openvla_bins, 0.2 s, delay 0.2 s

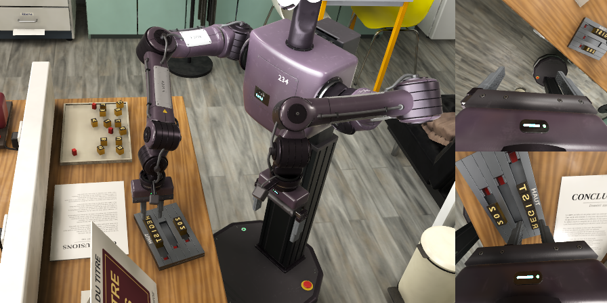R -216 178 1538, -11 76 64, -96 8 -25, 33. L 110 158 1240, -10 76 64, -67 -53 52, 110. Base. Camera 2029, 10 -76 -64

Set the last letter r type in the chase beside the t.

112 102 157 126 153 150 77 128 128 128 128 128 128 255 128 128 128
